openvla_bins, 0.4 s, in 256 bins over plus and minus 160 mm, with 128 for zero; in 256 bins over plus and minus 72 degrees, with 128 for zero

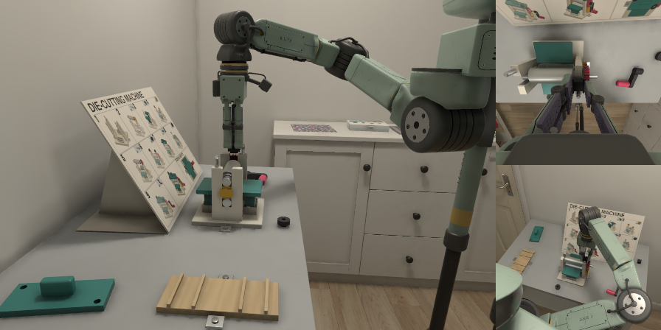R -33 -61 830, -1 96 28, 9 -28 96, 20. Base. Camera 1118, 2 -96 -28

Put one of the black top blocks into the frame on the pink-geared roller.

127 141 132 128 128 128 25 128 128 128
